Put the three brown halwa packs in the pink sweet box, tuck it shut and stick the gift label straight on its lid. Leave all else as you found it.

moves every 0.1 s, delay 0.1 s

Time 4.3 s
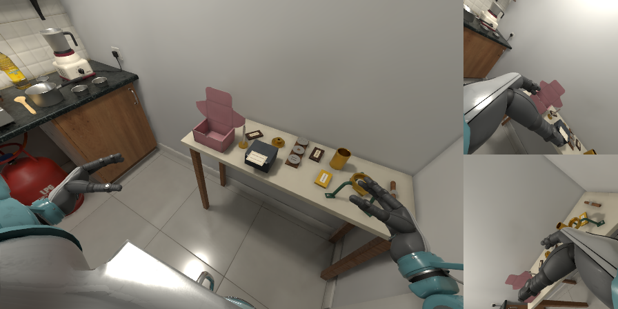C546 R569586304438487577569537562096t515488623i521606624m504606625e566609185 L421592320591509542542492410096t515512623i521394624m504394625e384524299

hold
Lm500502500
Li498500500m500519499
Li496500500m500544485
Li495500500m501555462
Lm502540457
Li498500500m502517469
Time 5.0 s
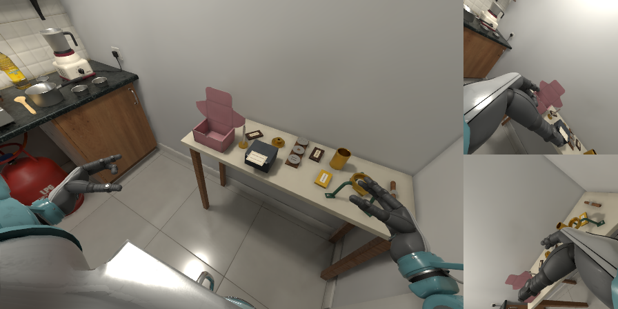C546 R569586304438487577569537562096t515488623i521606624m504606625e566609185 L421592320591509542542492410076t515512623i517395624m505448599e384524299

Lm501504487
Lm500501494
Lm500500496
Rm500498500
Ri498500500m500481499
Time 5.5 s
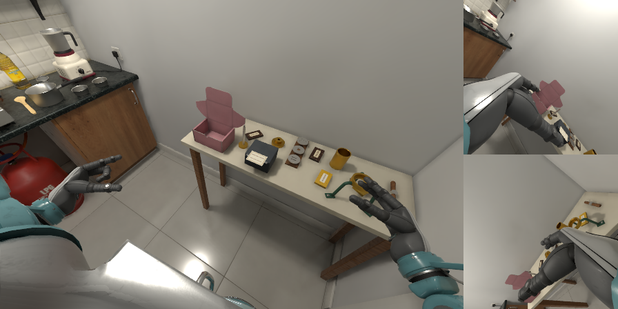C546 R569586304438487577569537562096t515488623i521606624m504606625e566609185 L421592320591509542542492410072t515512623i516395624m506457576e384524299

Ri496500500m500456485 Lm500500499
Ri495500500m501445462
Rm502460457
Ri498500500m502483469
Rm501496487
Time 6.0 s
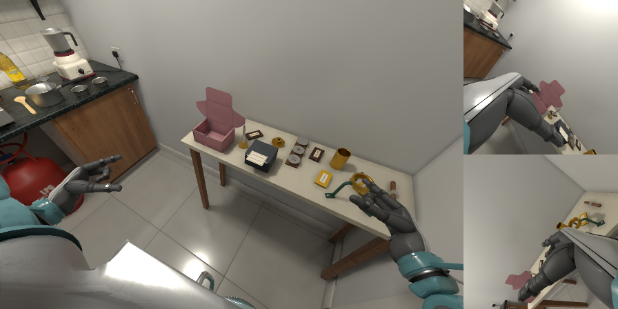C546 R569586304438487577569537562072t515488623i516604624m505545585e566609185 L421592320591509542542492410072t515512623i516395624m506456574e384524299

Rm500499493
hold
Rm500500497
L503503500500501500500
L506506500499502499500
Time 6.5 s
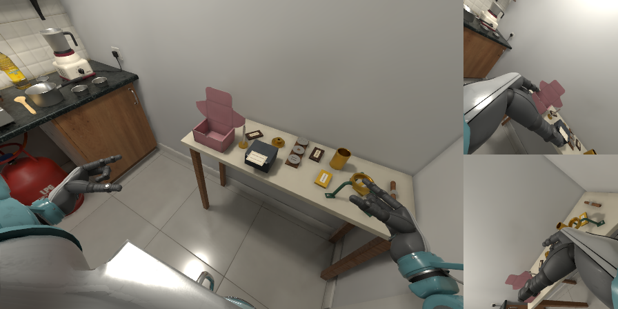C546 R569586304438487577569537562072t515488623i516605624m506543575e566609185 L421592320591509542542492410072t515512623i516395624m506456574e384524299

L510510500498504499500e495506495
L515514500497505499500e492508491
L521517500497507499500e489511487
L525520500497509499500
L530522501498510500500
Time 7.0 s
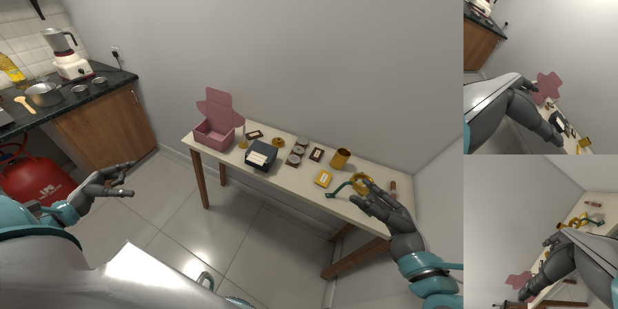C546 R569586304438487577569537562072t515488623i516605624m506544574e566609185 L428598320594508534535488407072t515512623i516395624m506456574e381528295

L535523502498511501500
L539523503499513502500
L542523504500514503500
L545523506501515505500
L547522509503515507500e499533490
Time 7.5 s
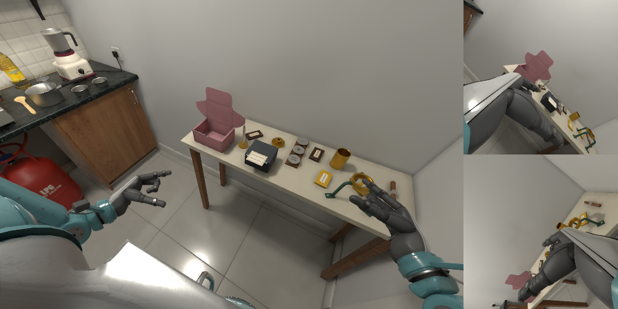C546 R569586304438487577569537562072t515488623i516605624m506544574e566609185 L450612321599510510512487402072t515512623i516394624m506456574e376541288

L548521512504515509500e504536494
L550519516505514511500e508539496
L547518520506512513500e511539497
L545515524507510514500e516539501
L543512528508508515500e521538504
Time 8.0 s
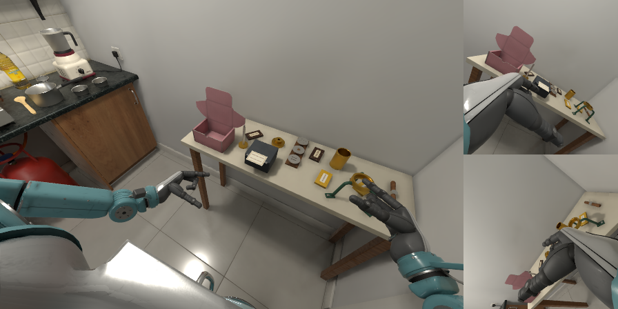C546 R569586304438487577569537562072t515488623i516605624m506544574e566609185 L473622327596526489490494401072t515512623i516394624m506456574e379562284

L540509531508507515500e524537506
L536505534507505515500
L531502536506502515500
L528498534505501515500
L525496532504499514500
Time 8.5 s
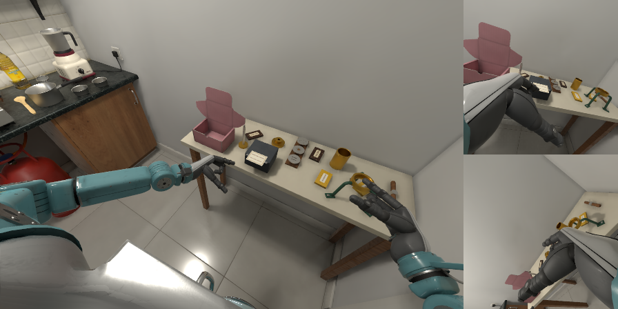C546 R569586304438487577569537562072t515488623i516605624m506544574e566609185 L493626344584552484479503402072t515512623i516394624m506456574e392580289

L522494530503498513500e533521510
L518492527502498512500e531517510
L515491523501498510500e528512511
L512491519500498509500e525509510
L510492515500498508500e522506508
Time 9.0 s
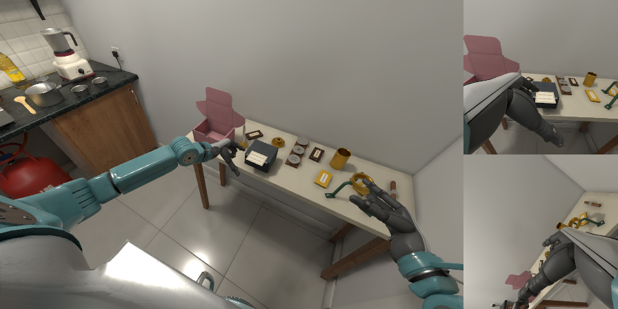C546 R569586304438487577569537562072t515488623i516605624m506544574e566609185 L504623360569571488481502402072t515512623i516394624m506456574e408589295

L508493511500498506500e518504506
L505494508500499504500e513503505
L503496505500499502500
L502498502500499501500
hold
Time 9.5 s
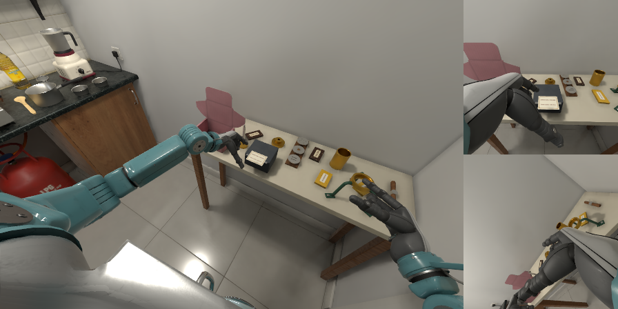C546 R569586304438487577569537562072t515488623i516605624m506544574e566609185 L507621365564576489483500401072t515512623i516394624m506456574e416592299

hold
hold
B503501497
B512505488
L500501501 B524509475
B535513463
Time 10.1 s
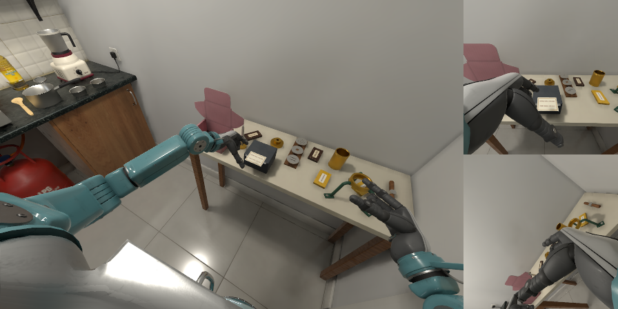C546 R569585304438487577569537562072t515488623i516605624m506544574e566609186 L507620366564577490483500401072t515512623i516394624m506456574e417592300

B544516454
B552519447
B557520442
B559520439
B559520439
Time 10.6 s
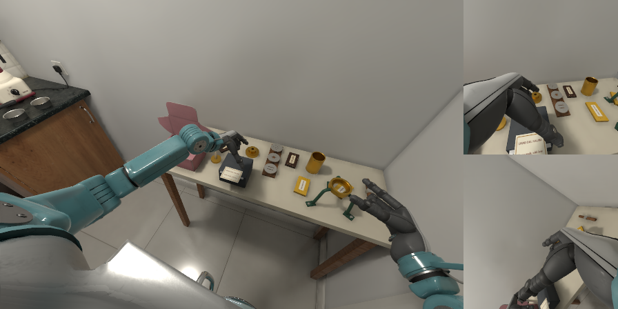C546 R569586304438487577569537562072t515488623i516605624m506544574e566609185 L507620365564577490483500401072t515512623i516394624m506456574e417592299

B556520441
B551518446
B544516454
B535513464
B524509474
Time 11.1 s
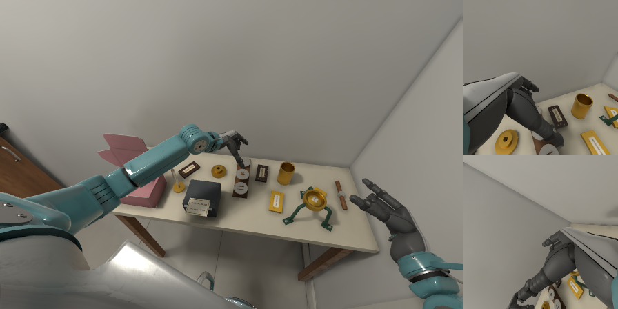C547 R569586304438487577569537562072t515488623i516605624m506544574e566609184 L507621365563577489483500401072t515512623i516394624m506456574e417592298

B513504486
hold
hold
hold
hold
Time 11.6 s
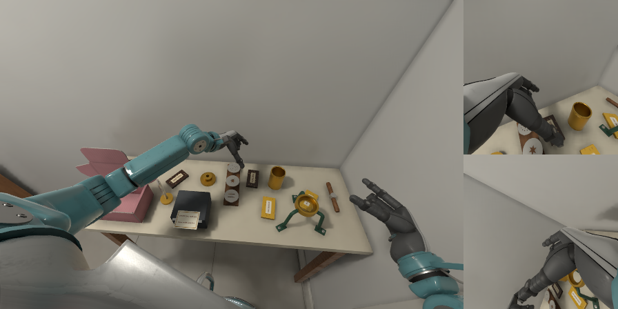C546 R569586304438487577569537562072t515488623i516605624m506544574e566609185 L507620365563577489483500401072t515512623i516394624m506456574e417592299

hold
hold
hold
L500518503
L501536507500500501500
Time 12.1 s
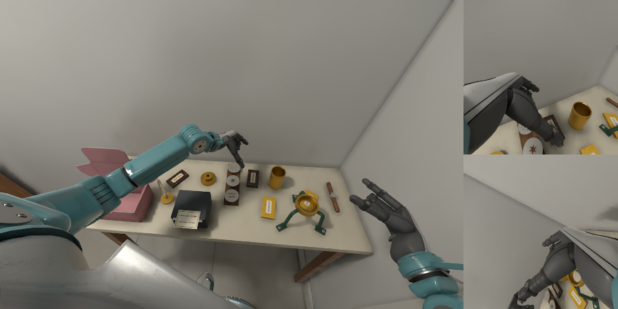C546 R569586304438487577569537562072t515488623i516605624m506544574e566609185 L507620365564577489483500401072t515512623i516394624m506456574e417592299

L502544508
L502542509
L501542508500500501500
L501539508
L501525505501499501500
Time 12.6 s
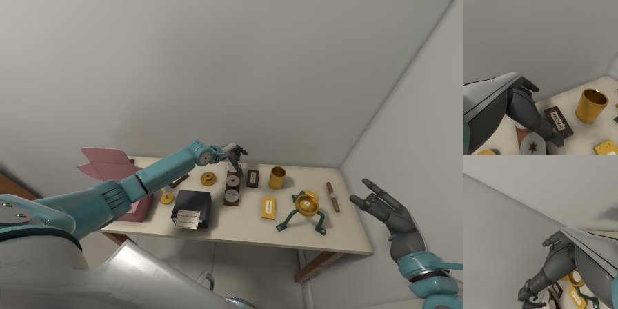C546 R569586304438487577569537562072t515488623i516605624m506544574e566609185 L507641369563577489483500401072t515512623i516394624m506456574e423595298

hold
hold
L499500500500500500500
hold
hold
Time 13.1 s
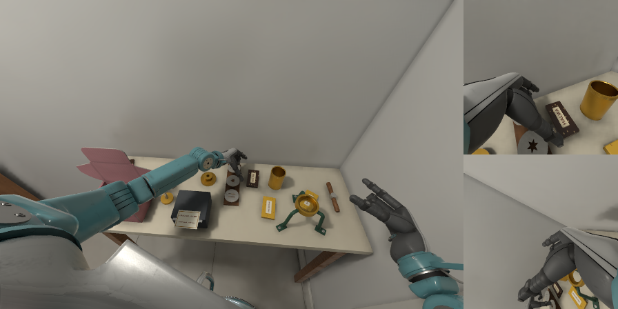C546 R569586304438487577569537562072t515488623i516605624m506544574e566609185 L508648371562578490484500401072t515512623i516394624m506456574e426596298

L509510498
L517521496
L520526495
L518524495
L515521496500499500500
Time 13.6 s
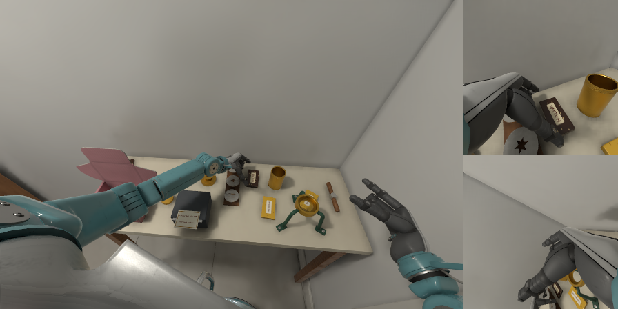C546 R569586304438487577569537562072t515488623i516605624m506544574e566609185 L513655369562578490484500401072t515512623i516394624m506456574e433597298

L511517498
L506510499
hold
L500500500
hold
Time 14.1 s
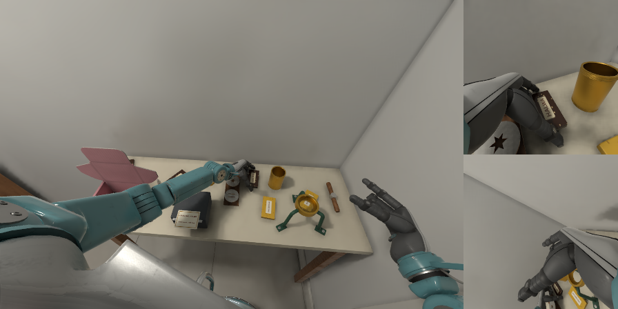C546 R569586304438487577569537562072t515488623i516605624m506544574e566609185 L518662368562578490485500401072t515512623i516394624m506456574e440598298

hold
L500502500
L500504500
L500504500
hold
hold
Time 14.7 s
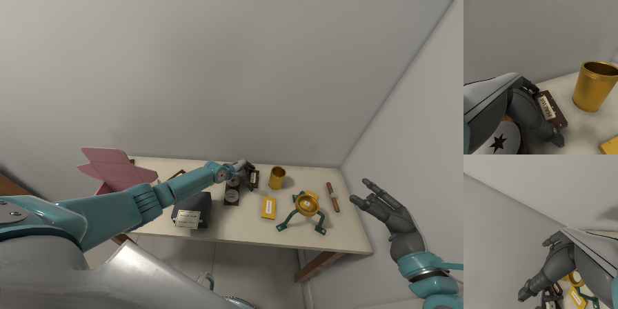C546 R569586304438487577569537562072t515488623i516605624m506544574e566609185 L518663369562577490485500401073t516513623i516395624m506456574e441598299

L500501499t499496501i499502501
L500499499t499491502i499508502
Lt499488501i499512501
Lt499492501i500505501
Lt499498501i500499500
Lt499494502i500504502m500500498
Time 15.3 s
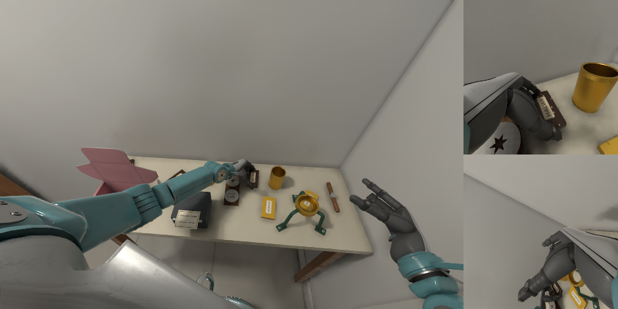C546 R569586304438487577569537562072t515488623i516605624m506544574e566609185 L518662368562578490485500401061t516505624i515402625m506456574e440598298

Lt499489502i500511503m500500497
L500500500t499488502i500513503m500500497
L500491500m500500497
L500481499i500512502m500500497
L496474498500499500500t500486502i500510502m500500497
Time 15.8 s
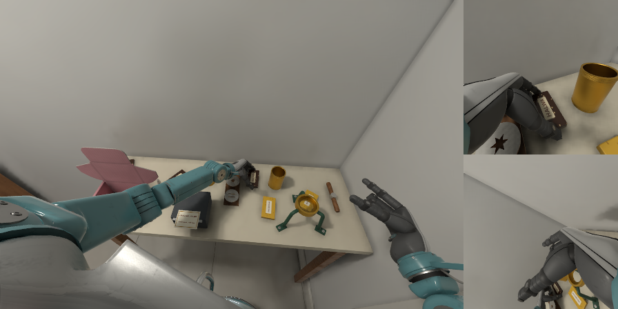C546 R569586304438487577569537562072t515488623i516605624m506544574e566609185 L518661368562578490485500401061t516505625i515403626m506456571e440598298

L491472497500498501500m500500497
L484474494500496502500
L479475492500493502500m500500497
L476475491500492502500e476505484
L475475490500492503500m500500497e477502486
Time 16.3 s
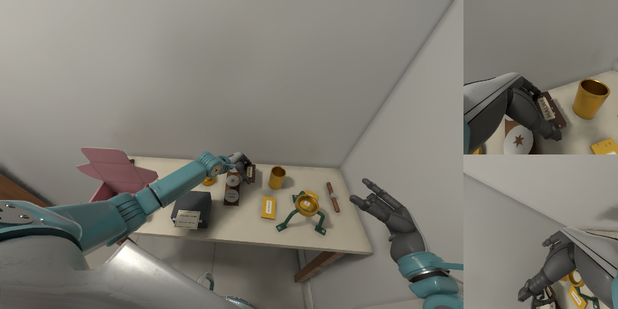C546 R569586304438487577569537562072t515488623i516605624m506544574e566609185 L512647366561579494491500400061t515505625i515403626m506456566e430601292

L474476490500492503500
L474477489500492503500
L474480487500492503500m500499499
L473482485500492503500
L473486483500492502500
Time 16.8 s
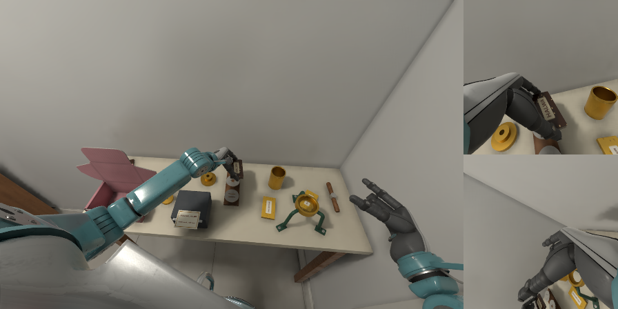C546 R569586304438487577569537562072t515488623i516605624m506544574e566609185 L499636361557582503505500400061t515505625i515403626m506456563e419602283

L472489482500492502500
L474493482499492503500
L476496482499492503500
L477499481499492503500
L476501480499492503500t502486502e486498480
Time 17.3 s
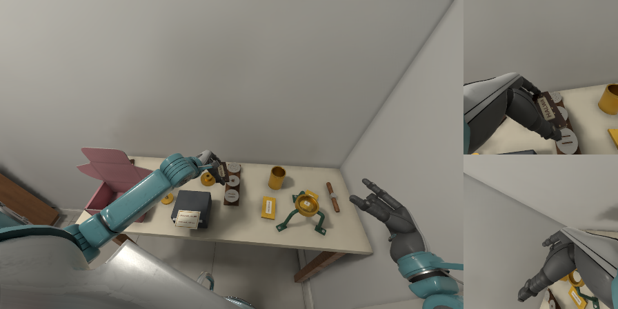C546 R569586304438487577569537562072t515488623i516605624m506544574e566609185 L484630351552585511521500402061t515505625i515403626m506455563e410602273

L476503479498492503500
L476505478498492503500
L475506477499491503500
L475508476499491503500
L474508476499492503500
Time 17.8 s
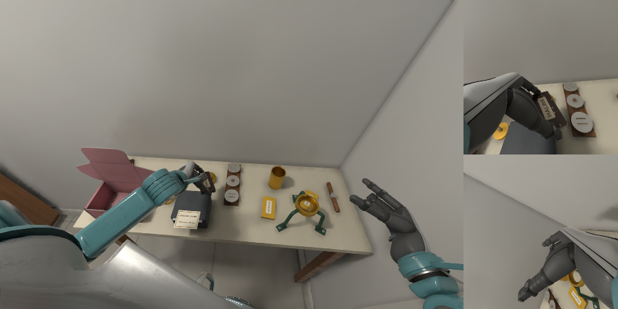C546 R569586304438487577569537562072t515488623i516605624m506544574e566609185 L470631339545588517536499407061t517505625i515403626m506455563e404601259

L474508477499492503500t500487502e488492472
L474507479499492503500
L474506482499492503500
L473505484499491503500
L472504486498491503500
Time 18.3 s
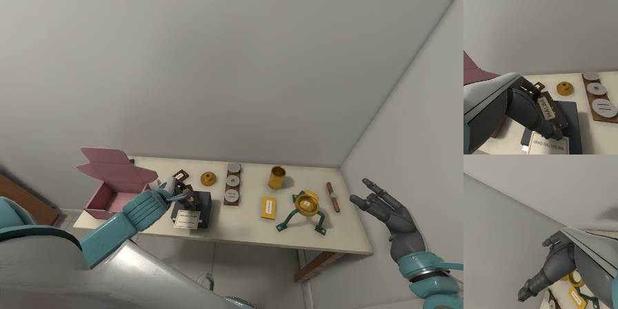C546 R569586304438487577569537562072t515488623i516605624m506544574e566609185 L456635328538590521550500413061t517505625i515403626m506455563e398597244

L472503488498492503500
L471502491498492503500e492489486
L470500494498491502500e491489489
L468499497498491502500e492489491
L467498500498491502500e492490494
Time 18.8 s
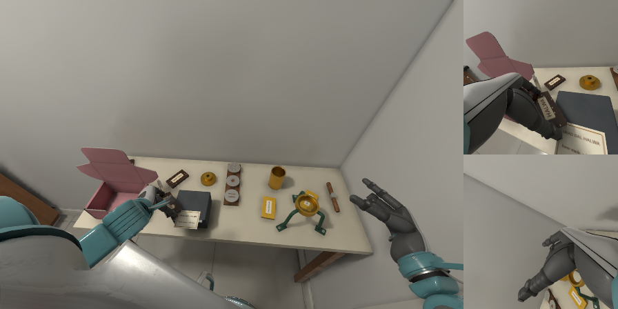C546 R569586304438487577569537562072t515488623i516605624m506544574e566609185 L441636322530592524563499422061t517505625i515403626m506455563e395592235

L467497502498491503500t499487502e492491497
L467496505498491503500
L467495507498491502500
L467494508497491502500
L468494509497492502500e493496508
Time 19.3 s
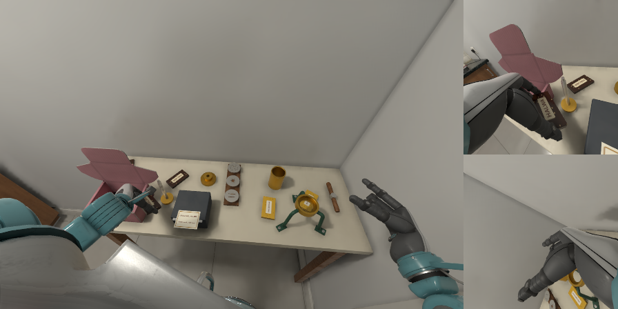C546 R569586304438487577569537562072t515488623i516605624m506544574e566609185 L423635324523594525575499434061t516505625i515403626m506455563e391588233

L471495509498492503500e493497509
L473495508498491503500e495498508
L474495508498491502500e498499509
L473497509498491502500e498500509
L464503511498491502500e496498509
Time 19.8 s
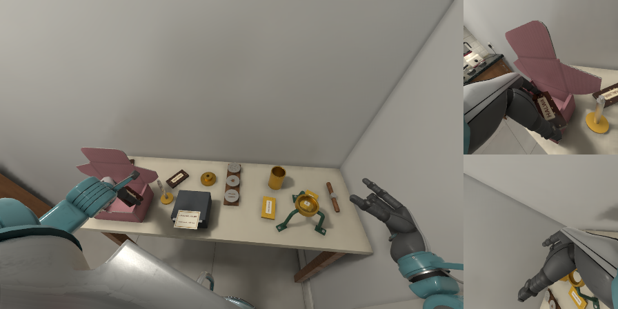C546 R569586304438487577569537562072t515488623i516605624m506544574e566609185 L408632327516596523583499445061t516505625i515403626m506455563e388586237

L458507513498492502500e495497510
L471506510
L489502504
hold
hold
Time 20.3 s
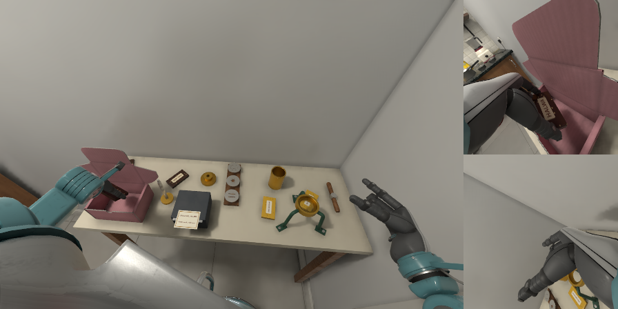C546 R569586304438487577569537562072t515488623i516605624m506544574e566609185 L392634332511597522589500455061t516505625i515403626m506455563e386585240

hold
hold
L501512504500499500500
L501525507
L501535506e509511507
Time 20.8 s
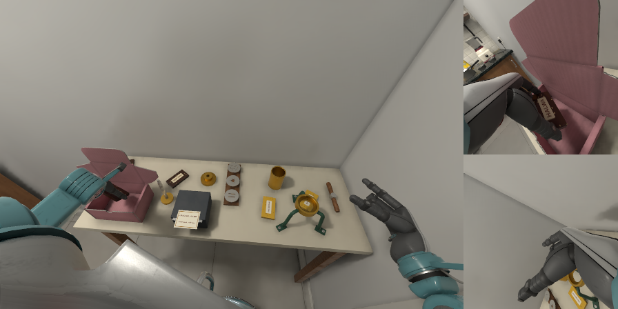C546 R569586304438487577569537562072t515488623i516605624m506544574e566609185 L392636333511597522590500456061t516505625i515403626m506455563e387586241

L500538502e509510504
L500538500e510511502
L500535500e511511502
L500528500
L500520500
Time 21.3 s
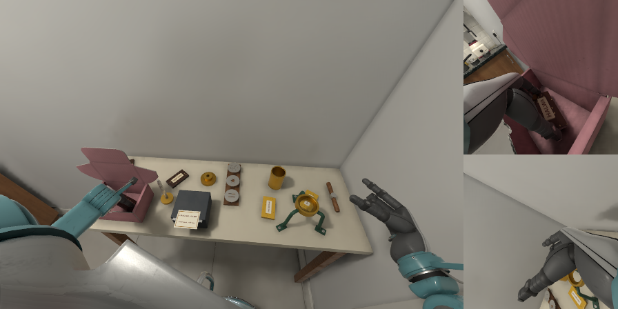C546 R569586304438487577569537562072t515488623i516605624m506544574e566609185 L392657334511597522590500456061t516505625i515403626m506455563e392592243

L500511499
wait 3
Lt501493501i500505501
Lt500501500i500499500
hold
Lt500501500i500498500
Lt500501500
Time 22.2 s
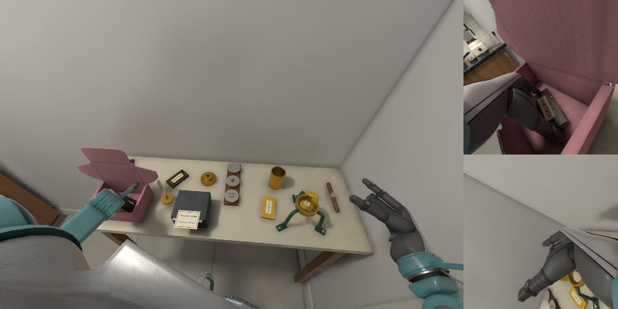C546 R569586304438487577569537562072t515488623i516605624m506544574e566609185 L392661334511597522590500456064t516507624i515402626m506455563e394594243

Li500499500
Li500499500
hold
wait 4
L500489500
L500471500
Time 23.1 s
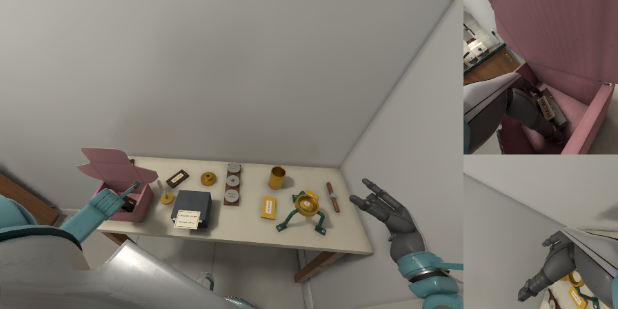C546 R569586304438487577569537562072t515488623i516605624m506544574e566609185 L392660334511597522590500456066t516508624i515400626m506455563e394594244

L500457500t499501500i500499500m500501505e485486498
L501454500t499502499i500497499m500502507e484484500
L508458498i500497499m500502507e490489501
L520467494499499500500i500497499m500500506e497497501
L533474490499498500500i500497499m500499504e504505504
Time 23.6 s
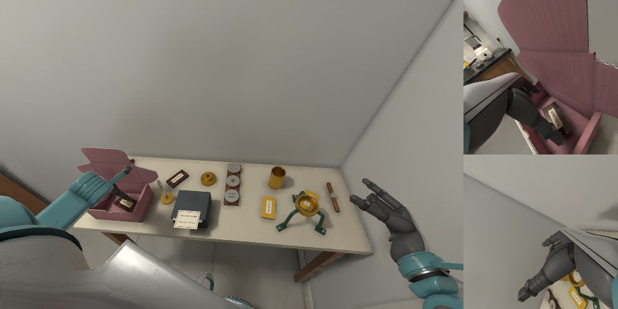C546 R569586304438487577569537562072t515488623i516605624m506544574e566609185 L395639334511597522590500456067t515510623i515400625m506457570e388588242

L544477490499498501500i500497499m500499503e509512510
L548479492i500497499e513515518
L547479498499498500500e516517527
L544480502499498500500e518517534
L541481505499498500500
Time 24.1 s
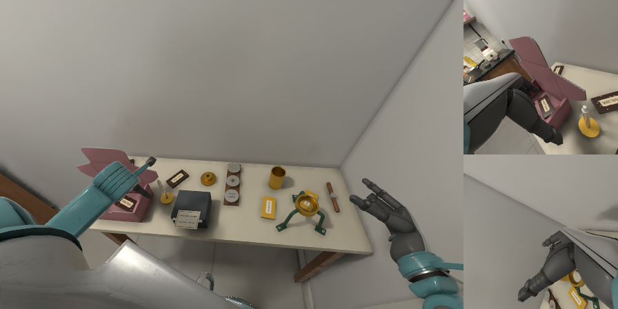C546 R569586304438487577569537562072t515488623i516605624m506544574e566609185 L415628330509597521591501459068t515510623i515398625m506456574e393594249

L534483505e532522527
L527486505e559534506
L523489504499499500500e578537495
L522490504e575527497
L525489506499499500500e568516504
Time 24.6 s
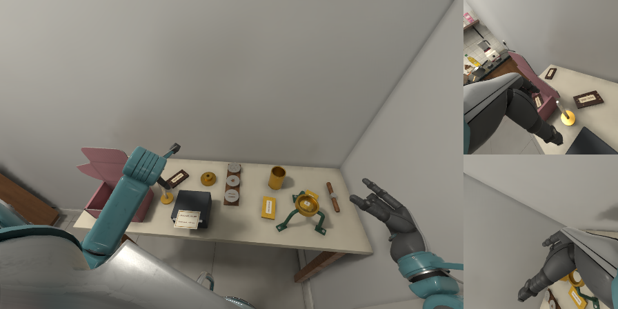C546 R569586304438487577569537562072t515488623i516605624m506544574e566609185 L433619333508598520592500462068t515510623i515398625m506456574e417608259

L529488509499498500500e566508511
L530490512e555502515
L527493514500499501500e538498515
L520500516500498501500
L513506517499498501500
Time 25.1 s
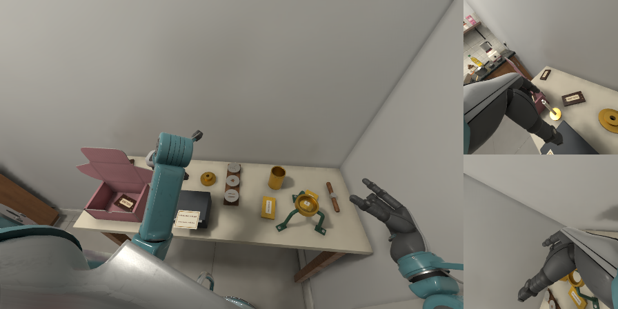C546 R569586304438487577569537562072t515488623i516605624m506544574e566609185 L447614339507598519593500464068t515510623i515398625m506456574e447612265

L506513519499498500500
L500519521
L493525523500498500500e494499507
L487531524e487499508
L483534526500498500500e487499508
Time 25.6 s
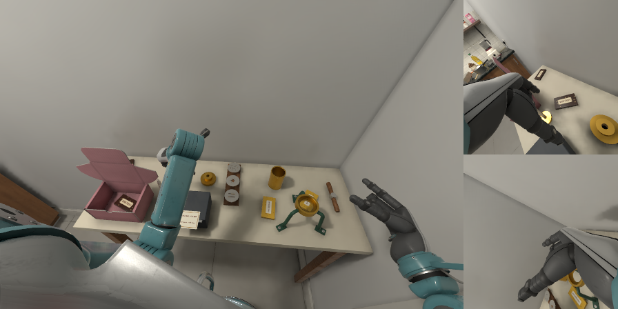C546 R569586304438487577569537562072t515488623i516605624m506544574e566609185 L448624350506598518595500468068t515510623i515398625m506456574e451610270

L481536526499498500500e490498509
L481536526e483497513
L481537526500499500500e472495518
L485527519500499500500e475495515
L492512509e487497507
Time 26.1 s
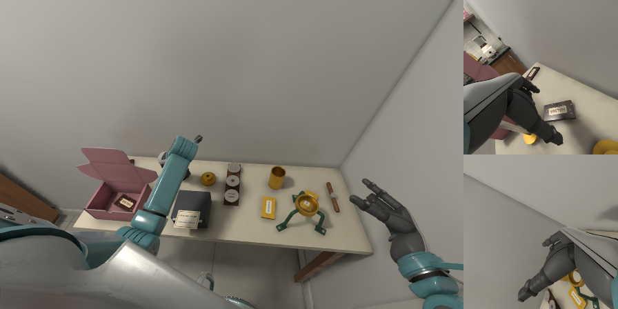C546 R569586304438487577569537562072t515488623i516605624m506544574e566609185 L438643363505599516596500470068t515510623i515398625m506456574e441609277

hold
hold
hold
Rt500502501i500498501 L499507502500503500500t500494501i500502500e493499500
Rt500507501i500493501 L499514505500506500500t500488501i500508500e489499500
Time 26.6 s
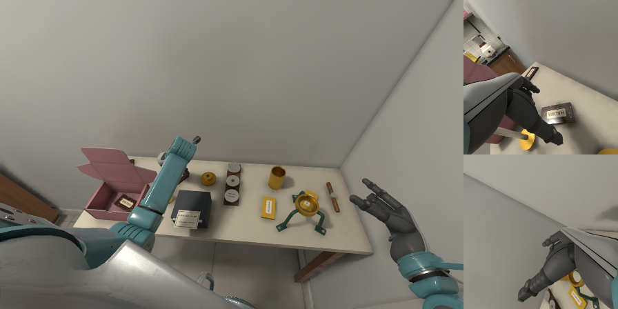C546 R569586304438487577569537562072t515488623i516605624m506544574e566609185 L437645365505598516595500470068t515510623i515398625m506456574e438608279

Rt500512501i500489501 L499516506500507500500t500486501i500510500
Rt500513501i500493501 L499516505500507500500t500494500i500508499
Ri499494500 L499515505501507500500t500495500i500502500
Rt500497500i500495501 L499514505501507500500t500498500i500501500
Rt500506501i500484501m500500497 L499514504500506500500t500493500i500506500m500500499
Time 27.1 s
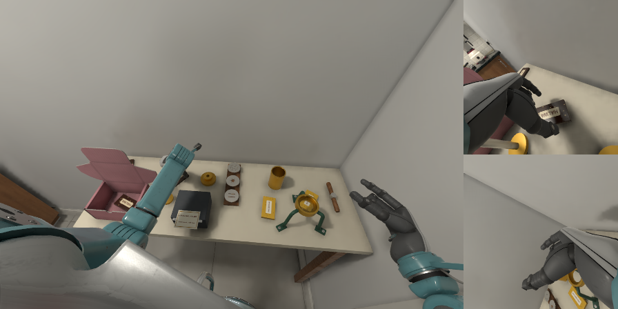C546 R569586304438487577569537562051t515503626i515593625m506544574e566609185 L436653367507598516591500458048t515496624i515409626m506456574e434608279

Rt500499499i500498500m500500499 L500513503t500499500i500501500m500500501
Rt500502498m500500501 L501512502500502500500t500494500i500505500m500500499
Rt500498499i500499499m500500501 L501511502t500502500i500499500m500500501
Rt500514501i501482499m500500498 L501510502
Rt500501500i500503500m500500501 L501509502
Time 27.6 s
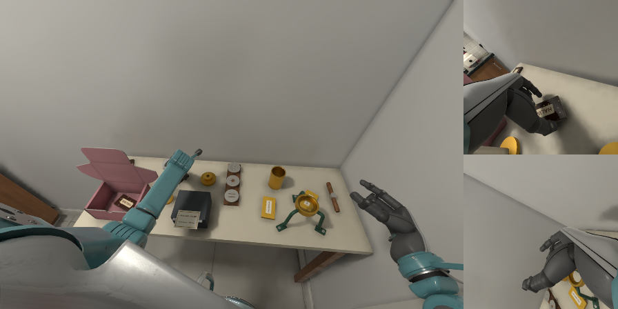C546 R569586304438487577569537562047t515502625i515585626m506544574e566609185 L436660369508599515589500454042t515492625i515413626m506456574e434608279

Rt500498499m500500501 L500506501
hold
hold
hold
Rt500502500i500499500 L500500499t500498500i500502500
Rt500504500i500497500 L500499499t500492500i500508500
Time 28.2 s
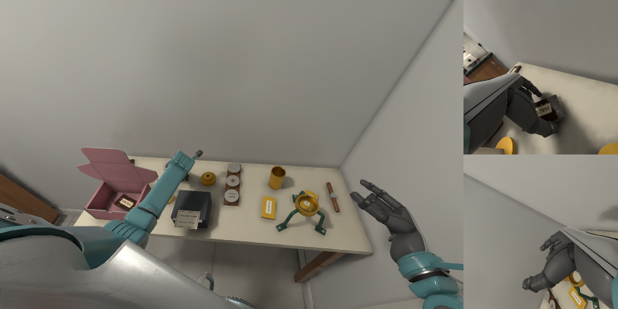C546 R569586304438487577569537562049t515503625i515590626m506544574e566609185 L437661369508598515589500454045t515494624i515412626m506456575e434608280

L500499500t500489500i500511500
Rt500504500i500497500 Lt500489500i500511500
Rt500503500i500496500 Lt500491500i500505500
Rt500503500 Lt500501500
Rt500503500i500496500 Lt500497499i500507499m500500498
Rt500503500i500496500 Lt500492499i501512498m500500497
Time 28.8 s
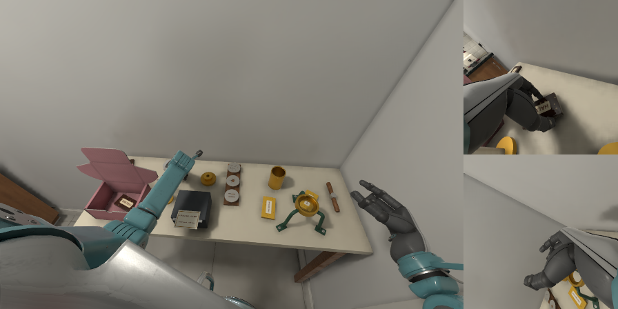C546 R569586304438487577569537562041t515509625i515585626m506544574e566609185 L437661369508598515589500454031t515485625i515422626m506456575e434608280

Rt500503500i500496500 Lt501488499i501513498m500500497
Rt500503500i500496500 L500497500t501485498i501514498m500500497
Rt500503500i500495500 L501485499m500500497
Rt500503500i500495500 L504472498m500500497
Rt500504500i500494500 L513469494501504499500m500500497
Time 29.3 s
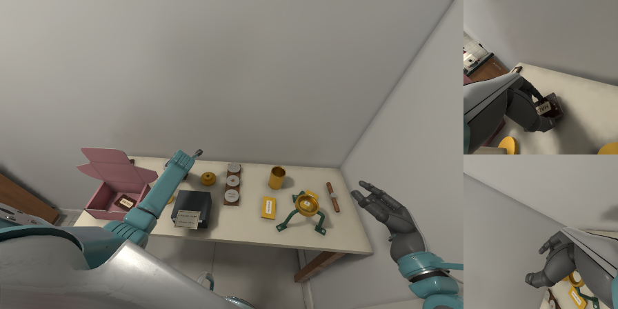C546 R569586304438487577569537562033t515513625i515579626m506544574e566609185 L437659369508598516589500454030t515485624i515424625m506456570e434608279

Rt500504500i500494500 L524471490501508499500e497502491
Rt500504500i500494500 L533474485502511498500m500500497e498503489
Rt500504500i500494500 L538476483502513498500
Rt500505500i500493500 L541477482502513498500t500486498m500500497
Rt500505500i500494500 L541477482502513498500e504503492
